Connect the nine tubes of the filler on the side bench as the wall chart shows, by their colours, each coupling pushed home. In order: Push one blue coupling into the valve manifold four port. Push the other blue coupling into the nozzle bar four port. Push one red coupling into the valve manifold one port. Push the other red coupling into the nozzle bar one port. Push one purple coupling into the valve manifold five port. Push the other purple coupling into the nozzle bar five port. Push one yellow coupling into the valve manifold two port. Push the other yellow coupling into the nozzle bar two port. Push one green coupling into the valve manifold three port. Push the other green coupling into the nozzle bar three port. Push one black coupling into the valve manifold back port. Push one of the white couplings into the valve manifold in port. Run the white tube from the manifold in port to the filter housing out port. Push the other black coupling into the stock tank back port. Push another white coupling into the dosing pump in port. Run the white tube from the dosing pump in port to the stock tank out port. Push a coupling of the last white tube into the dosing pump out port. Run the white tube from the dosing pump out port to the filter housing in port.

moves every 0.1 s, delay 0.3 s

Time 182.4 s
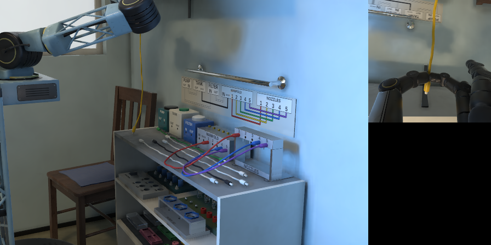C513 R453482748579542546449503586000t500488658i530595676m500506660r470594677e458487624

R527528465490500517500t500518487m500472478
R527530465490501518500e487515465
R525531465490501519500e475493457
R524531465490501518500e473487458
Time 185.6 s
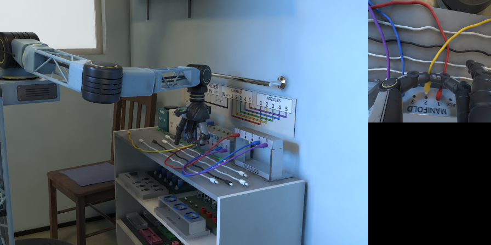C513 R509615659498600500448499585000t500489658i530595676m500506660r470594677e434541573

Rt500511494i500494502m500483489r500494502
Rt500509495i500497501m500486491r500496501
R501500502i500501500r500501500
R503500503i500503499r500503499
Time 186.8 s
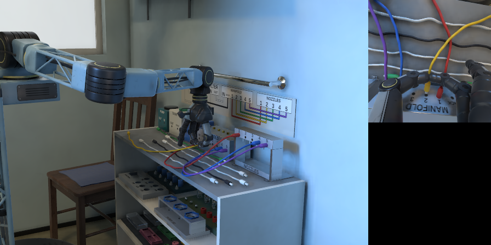C513 R512615661499600500448500585000t500489658i530594676m500506660r470594677e436541575

R502502501
R502502501
R502501501r500501500
R501502502
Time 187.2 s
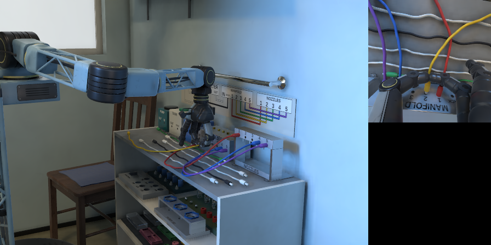C513 R513616662499600500448500585000t500489658i530594676m500506660r470594676e437541576

R502502502
R503501502
R503500501t500511493m500483489
R503500501t500513492m500480486
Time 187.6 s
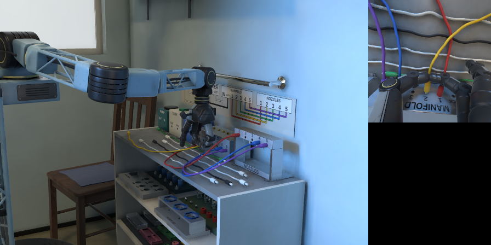C513 R514616662499600500448500585000t500489658i530594676m500506660r470595676e437541577

R504499501t500514491m500477484
R504499502t500516489m500475481
R505499503t500517488m500473479
R505499503500500500500t500518487m500472478
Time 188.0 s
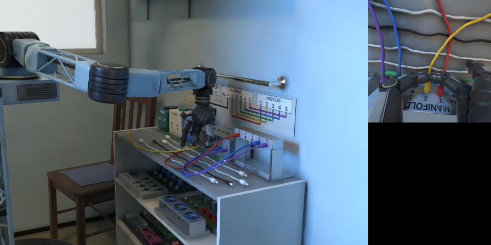C513 R515617662499600500448500585000t500489658i530594676m500506660r470595676e438541577

R506498503
R507499504
R507499505
R508499506
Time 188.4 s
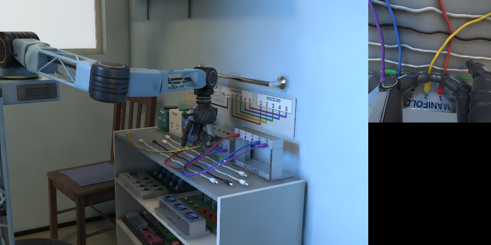C513 R516616663499600500447500585000t500489658i530594676m500506660r470595676e439541578

R507499506
R507499506
R509498507
R501501501
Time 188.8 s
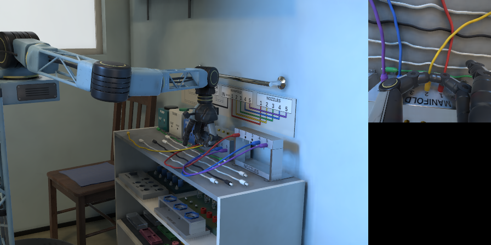C513 R517616664499600500447500585000t500489658i530594676m500506660r470595676e440541579

R500501501
hold
hold
hold
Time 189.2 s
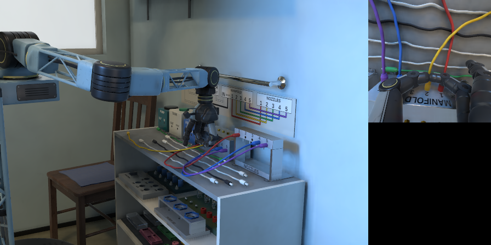C513 R517616663500600500448500585000t500489658i530594676m500506660r470595676e439541579

R502499502
hold
R500499501
R497499500
R496500500
hold
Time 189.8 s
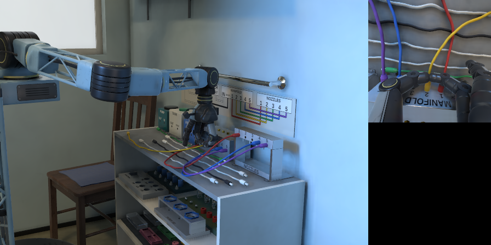C513 R517616663500600500448500585000t500489658i530594676m500506660r470595676e439541579

hold
R499499499
Rt500515489i500504498m500476481r500503498
Rt500505495i500516492m500490492r500516491
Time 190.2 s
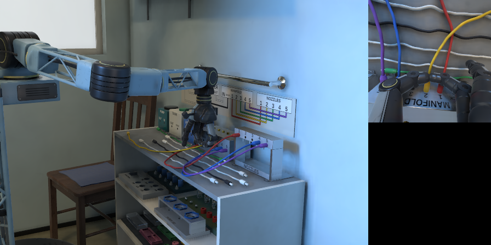C513 R516616663500600500447500585000t500489658i530594676m500506660r470595676e439540578

Rt500495499i500520489m500506498r500517491
Rt500491500i500521486m500511500r500521486
Rt500491501i500516489m500512501r500516489
R499500500t500494501i500511491m500508501r500512490
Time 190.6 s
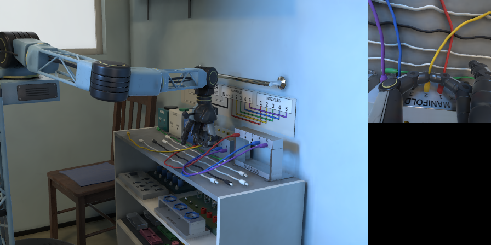C513 R516616663500600500447500585000t500488657i530604672m500507660r470604672e439540578

Rt500498500m500503500
R499500501m500501501
R498492501t500501500
R497480499
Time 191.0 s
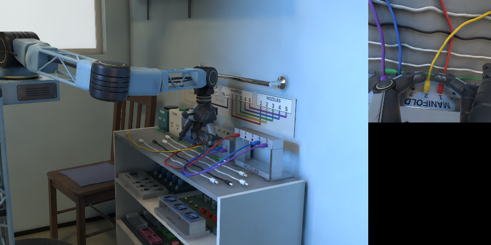C513 R516616663500600500447500585015t500480658i530623658m500518660r470623658e439540578

R489471495500499500500m500499500e494489490
R476468491500498500500
R463474492500496500500
R453483496500493500500
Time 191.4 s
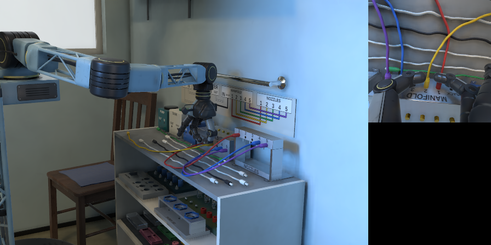C513 R515610663500600500447500585015t500480658i530624657m500518660r470625657e439538577

R447492500500490501500e481498480
R446495504500489501500e482501482
R447496509500487501500e487501488
R448497513499485501500e491500491
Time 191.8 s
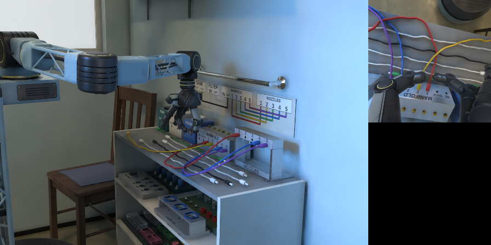C513 R497601661501600500440501580014t500480658i530624657m500518660r470625656e431533568

R452499522500483502500e501499501
R459500532500481502500e512500511
R465501540500479501500e521500521
R468502545500478501500e527502529
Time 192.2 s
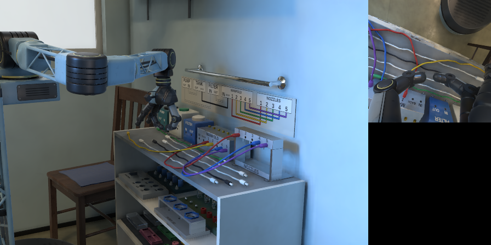C513 R475599666501600500425501566014t500480658i530624657m500518660r470625656e425533562

R470502546500478501500e529503533
R472502547500478501500e530502536
R473502547500479501500e530502538
R473503547500480501500e530502544
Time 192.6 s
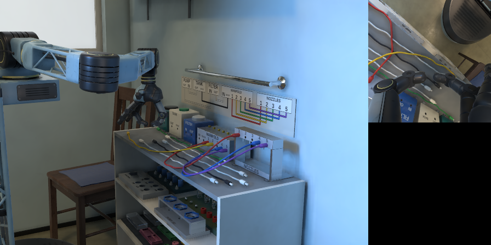C513 R460599683501600500408501540014t500480658i530624657m500518660r470625656e432533570

R473504547501480501500e527503544
R474504548501481501500e526504547
R475506547501482501500e524505551
R475509547500483501500e522508552
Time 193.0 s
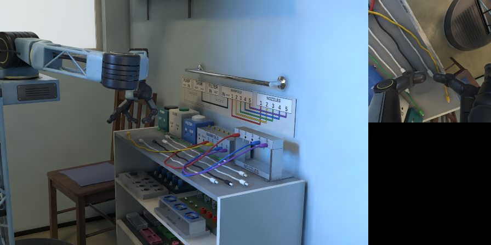C513 R448600704500600499400500509014t500480658i530624657m500518660r470625656e446533587

R478517543500487501500e517513549
R482528537501492501500e511517540
R488531525501496501500e505519526
R495527512e500518512
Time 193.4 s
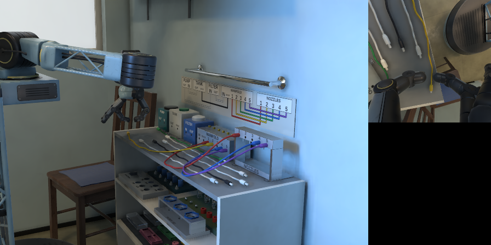C513 R438604725499600499402499482014t500480658i530624657m500518660r470625656e458535609

R500518505
hold
R500501500
hold
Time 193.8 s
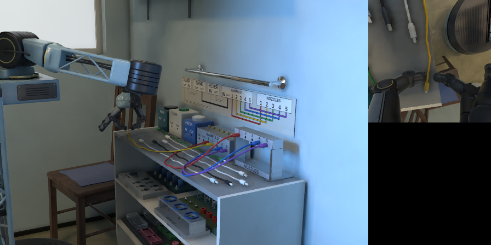C513 R434616734498600499403498477014t500480658i530625657m500518660r470625656e461542623

hold
hold
hold
R501500499
R501500498
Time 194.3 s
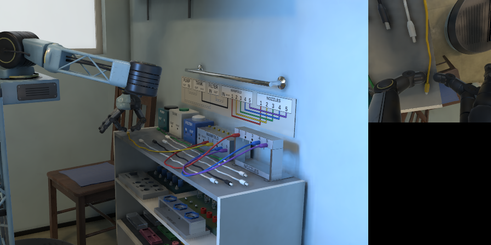C513 R434617735498600499403498477014t500480658i530625657m500518660r470625656e461544623

hold
hold
R499500502
R497501509
R496503517
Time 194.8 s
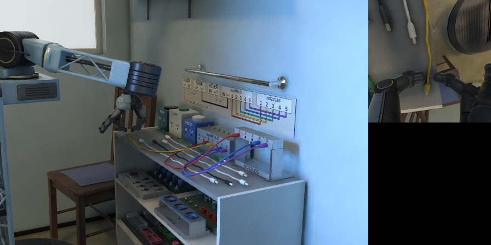C513 R434617734498600499403498477014t500480658i530625657m500518660r470625656e460543622

R496508519
R496512516e501512518
R498513510e500511510
R499512506e500507504
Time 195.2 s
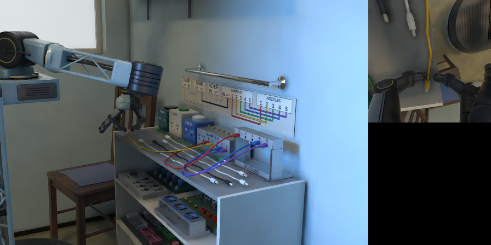C513 R433618739498600499403498477014t500480658i530625657m500518660r470625656e462544626

R499509502e499506501
R499507501
hold
hold
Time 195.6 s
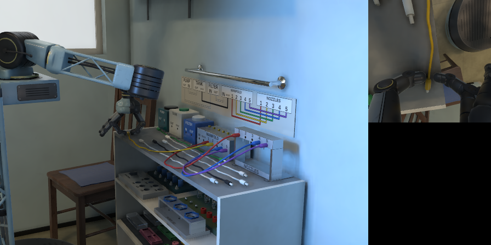C513 R432624743498600499403498477014t500480658i530625657m500518660r470625656e462547632

Rt500501500m500498500
Rt500504500m500495500
Rm500495500
Rt500504500m500495500
Rt500504500m500495500
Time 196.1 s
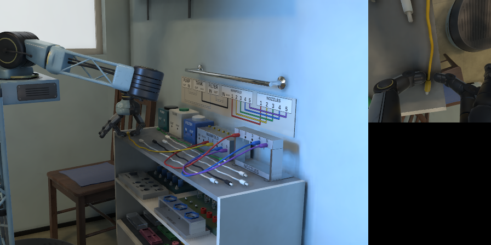C513 R432625743498600499403498477013t500481658i530625657m500517660r470625656e462549632

Rt500504500m500495500
Rt500504500m500495500
Rt500504500m500494499
Rt500500499m500498498
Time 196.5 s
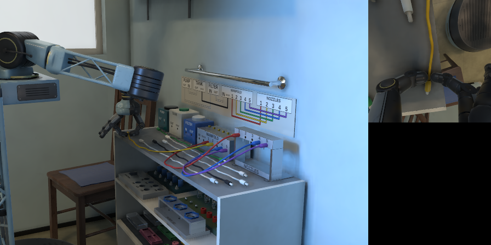C513 R432625743498600499403498477003t500485658i530625657m500511660r470625656e462549632

Rt500508495i500497503m500487492r500497503
Rt500515490i500495505m500476483r500494505
Rt500519487i500493506m500470477r500493506
R500498500i500492506m500472479r500492506
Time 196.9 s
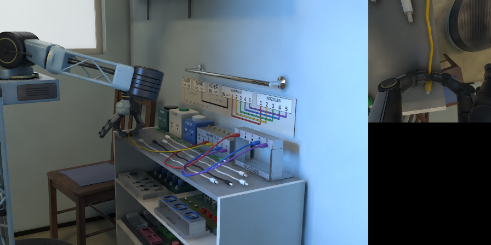C513 R432625743498600499403498477001t500486659i530625657m500510662r470625656e462549632

R500487500t500514491i500492506m500477484r500492506
R500473500t500511493i500492506m500482488r500492506
R501459499501501500500t500508495i500492505m500487492r500492505e504478497
R502450497501502500500t500509495i500492505m500485491r500492505e503477495
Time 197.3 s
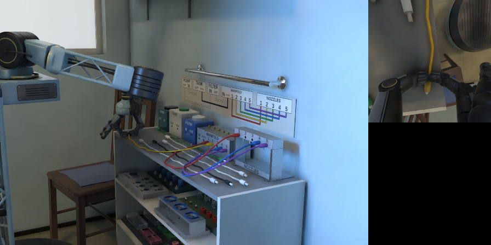C513 R432625743498600499403498477000t500489657i530617663m500506659r470618663e462549632

R503445495501502500500t500511494i500492505m500482489r500492505e503473492
R505445493501503500500t500513492i500492505m500480486r500492505e502471490
R507446491501504500500t500515491i500492504m500477484r500492504e501472487
R508446490502504500500t500516489i500495502m500475481r500493503e499473486
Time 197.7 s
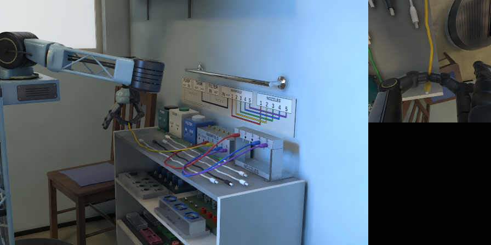C513 R433608742499600501402499478000t500488657i530607670m500506660r470608669e463540631

R509446489502505500500t500518488i500497501m500472479r500495502e498473482
R511447486503506500500i500497501r500497502e496474479
R514450482504507500500i500497501r500498501
R518452478505508501500
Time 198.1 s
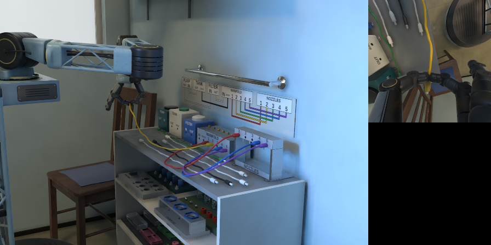C513 R435584739499600504401500483000t500489657i530598675m500507660r470598675e463528625

R521454473507509501500e486490460
R524458470508509500500e483499457
R526463468508510500500e480498456
R527466466507511500500e479499458
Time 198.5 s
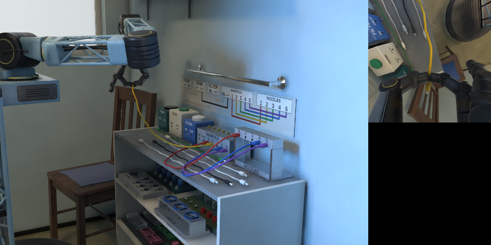C513 R441562732500599510400501493000t500489657i530595676m500507660r470594676e460517613

R529467464507511500500e477500457
R528473465507511500500m500471478e478504463
R517485478504507500500
R505495493
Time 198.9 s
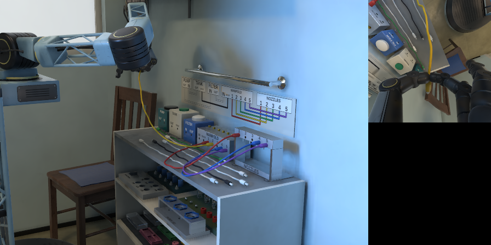C513 R452544718503598522400501508000t500489657i530595676m500507660r470594676e451516594

hold
R500500500t500515490i500498501m500475482r500498501
Rt500512493i500494503m500480487r500494502
Rt500508495m500485491
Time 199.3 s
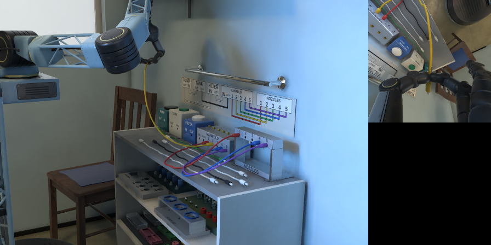C513 R459537708506596528402500518000t500489657i530594676m500507660r470594676e445518584

Ri500499501r500499501
R501499498500501500500i500502499r500503499
R512493484501505500500t500510494i500503498m500483489
R524487468503510500500i500503498r500503499e481502474
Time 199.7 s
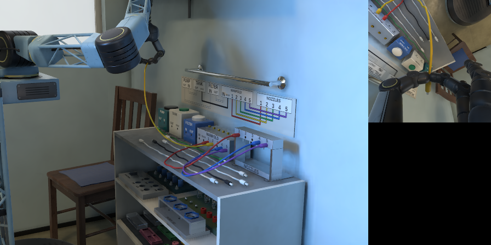C513 R459537708506596528402501518000t500489658i530590678m500507660r470590678e445517584

R530485457504512499500t500511493m500481487e475504468
R531487455503513499500t500512492m500480486e467487461
R531488455502513498500t500513492i500501500m500478485e465481462
R530490454502512498500t500514491m500477483e470492470
